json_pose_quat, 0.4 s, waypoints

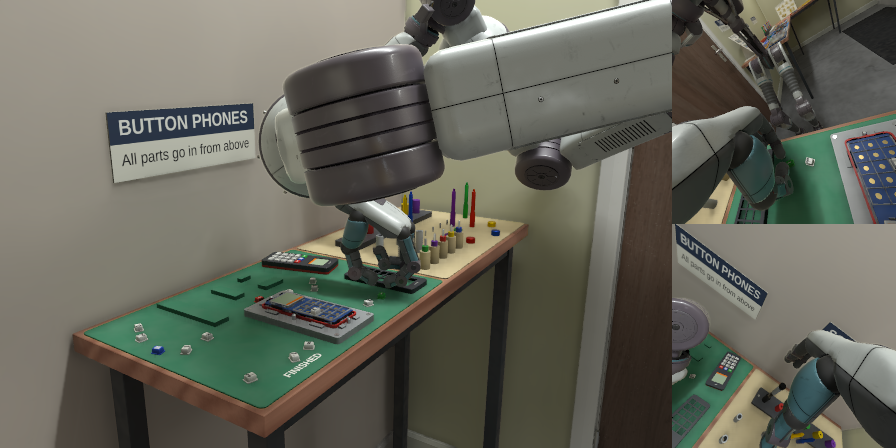R 711 -82 1058, 0 0 -100, 100 0 0, 119, tips 21 -14 152, 30 130 154, 6 130 155. L 611 119 820, 0 0 -100, 96 27 0, 0, tips 24 -44 133, 27 -73 136, 9 -54 93. Camera 254 901 1146, 47 -84 -25, -87 -49 -1
{"right": {"position": [0.711, -0.082, 1.058], "rotation": [0.000, -0.707, -0.707, 0.000], "gripper": 0.119, "thumb": [0.021, -0.014, 0.152], "index": [0.030, 0.130, 0.154], "middle": [0.006, 0.130, 0.155]}, "left": {"position": [0.611, 0.119, 0.820], "rotation": [0.001, -0.605, -0.796, 0.001], "gripper": 0.000, "thumb": [0.024, -0.044, 0.133], "index": [0.027, -0.073, 0.136], "middle": [0.009, -0.054, 0.093]}}

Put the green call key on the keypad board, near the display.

{"left": {"position": [0.606, 0.124, 0.803], "gripper": 0.001, "index": [0.027, -0.074, 0.136], "middle": [0.009, -0.054, 0.092]}}
